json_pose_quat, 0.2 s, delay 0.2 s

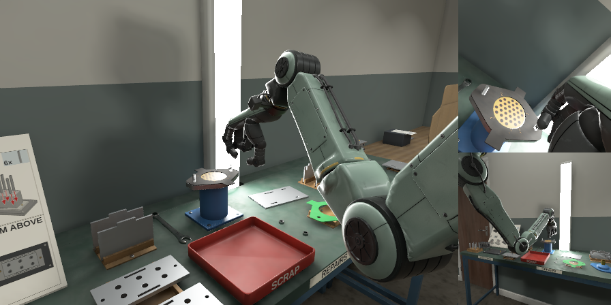R 706 38 164, 6 2 -100, 94 33 7, 25, tips 22 25 129, 22 87 130, 8 52 90, -14 48 80. Base. Camera 54 292 396, 91 -30 -28, -32 -95 0
{"arm": {"position": [0.706, 0.038, 0.164], "rotation": [0.022, 0.579, 0.814, 0.025], "gripper": 0.025, "thumb": [0.022, 0.025, 0.129], "index": [0.022, 0.087, 0.130], "middle": [0.008, 0.052, 0.090], "ring": [-0.014, 0.048, 0.080]}, "base": [0.000, 0.000, 0.000]}

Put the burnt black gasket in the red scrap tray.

{"arm": {"position": [0.704, 0.071, 0.150], "rotation": [0.021, 0.563, 0.826, 0.032], "index": [0.022, 0.086, 0.130]}}
